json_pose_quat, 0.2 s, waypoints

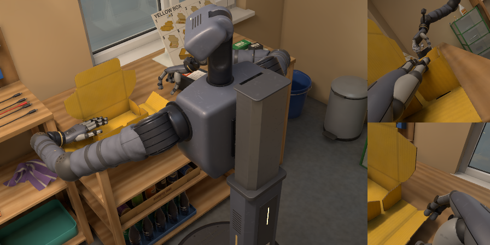R 569 -156 81, 0 51 -86, 94 29 18, 45, tips 15 17 124, 23 77 125, 6 77 125, -10 40 66, -22 39 59. L 560 231 2, -6 -55 -84, -5 84 -54, 30, tips 56 -103 76, 27 -143 97, 5 -153 102, -18 -145 98, -39 -122 87. Base. Camera -693 670 1064, 64 -46 -62, -62 -78 -6
{"right": {"position": [0.569, -0.156, 0.081], "rotation": [0.149, -0.553, -0.791, -0.215], "gripper": 0.045, "thumb": [0.015, 0.017, 0.124], "index": [0.023, 0.077, 0.125], "middle": [0.006, 0.077, 0.125], "ring": [-0.010, 0.040, 0.066], "little": [-0.022, 0.039, 0.059]}, "left": {"position": [0.560, 0.231, 0.002], "rotation": [0.035, 0.015, -0.958, 0.284], "gripper": 0.030, "thumb": [0.056, -0.103, 0.076], "index": [0.027, -0.143, 0.097], "middle": [0.005, -0.153, 0.102], "ring": [-0.018, -0.145, 0.098], "little": [-0.039, -0.122, 0.087]}, "base": [0.000, 0.000, 0.000]}

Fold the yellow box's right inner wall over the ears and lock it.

{"right": {"position": [0.571, -0.167, 0.076], "rotation": [0.194, -0.597, -0.744, -0.229], "gripper": 0.046, "little": [-0.021, 0.040, 0.059]}, "left": {"position": [0.556, 0.233, -0.016], "rotation": [0.046, 0.021, -0.959, 0.278], "gripper": 0.034, "thumb": [0.060, -0.100, 0.079], "little": [-0.041, -0.121, 0.087]}}
